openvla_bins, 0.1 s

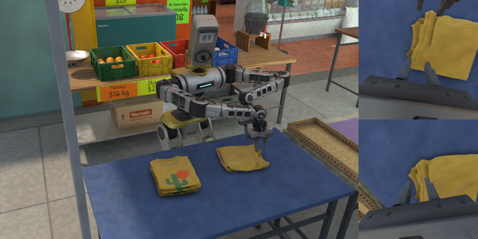R 412 148 1789, 16 87 47, -97 22 -8, 34. L 389 86 1902, 19 96 21, -98 21 -7, 34. Base. Camera 1091, 2 -88 -48

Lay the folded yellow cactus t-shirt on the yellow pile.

115 127 124 124 127 133 94 115 126 126 132 125 132 93 128 128 128
